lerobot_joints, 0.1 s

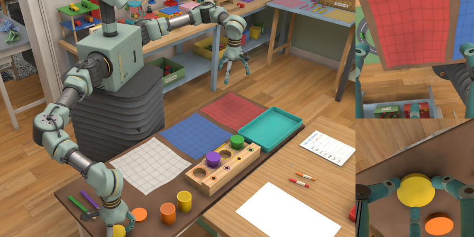R joints 93 80 -109 72 -111 89 42, 390 -650 19, 0 0 -100, -23 97 0, 52, tips 0 -32 146, 31 19 146, -29 17 146. L joints 105 42 -95 93 -117 116 -77, 518 231 204, 0 0 -100, 0 -100 0, 142, tips 0 82 147, 71 -41 147, -71 -41 147. Torso joints 261. Base. Camera 869 -1229 1009, -32 74 -59, 92 39 -1
{"right_j1.pos": 92.6, "right_j2.pos": 80.2, "right_j3.pos": -109.1, "right_j4.pos": 72.4, "right_j5.pos": -111.0, "right_j6.pos": 88.5, "right_j7.pos": 41.9, "right_grip.pos": 37, "right_thumb_x.pos": 0.0, "right_thumb_y.pos": -32.3, "right_thumb_z.pos": 146.1, "right_index_x.pos": 30.9, "right_index_y.pos": 18.7, "right_index_z.pos": 146.3, "right_middle_x.pos": -29.2, "right_middle_y.pos": 17.4, "right_middle_z.pos": 146.1, "left_j1.pos": 104.9, "left_j2.pos": 41.6, "left_j3.pos": -94.7, "left_j4.pos": 93.0, "left_j5.pos": -116.9, "left_j6.pos": 115.8, "left_j7.pos": -77.1, "left_grip.pos": 100, "left_thumb_x.pos": 0.0, "left_thumb_y.pos": 82.0, "left_thumb_z.pos": 146.6, "left_index_x.pos": 71.1, "left_index_y.pos": -41.0, "left_index_z.pos": 146.5, "left_middle_x.pos": -71.1, "left_middle_y.pos": -41.0, "left_middle_z.pos": 146.5, "t1.pos": 261.2, "forward.pos": 0.0, "left.pos": 0.0, "turn_left.pos": 0.0}

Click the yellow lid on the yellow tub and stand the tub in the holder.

{"right_j1.pos": 97.7, "right_j2.pos": 81.5, "right_j3.pos": -107.7, "right_j4.pos": 74.0, "right_j5.pos": -115.9, "right_j6.pos": 96.4, "right_j7.pos": 39.3, "right_grip.pos": 27, "right_thumb_x.pos": 0.0, "right_thumb_y.pos": -7.2, "right_thumb_z.pos": 136.1, "right_index_x.pos": -0.2, "right_index_y.pos": -2.3, "right_index_z.pos": 130.3, "right_middle_x.pos": 0.7, "right_middle_y.pos": 0.2, "right_middle_z.pos": 131.1, "left_j1.pos": 104.9, "left_j2.pos": 41.7, "left_j3.pos": -94.7, "left_j4.pos": 93.1, "left_j5.pos": -116.9, "left_j6.pos": 115.8, "left_j7.pos": -77.1, "left_grip.pos": 100, "left_thumb_x.pos": 0.0, "left_thumb_y.pos": 82.0, "left_thumb_z.pos": 146.6, "left_index_x.pos": 71.1, "left_index_y.pos": -41.0, "left_index_z.pos": 146.5, "left_middle_x.pos": -71.1, "left_middle_y.pos": -41.0, "left_middle_z.pos": 146.5, "t1.pos": 261.3, "forward.pos": 0.1, "left.pos": 0.1, "turn_left.pos": 0.0}
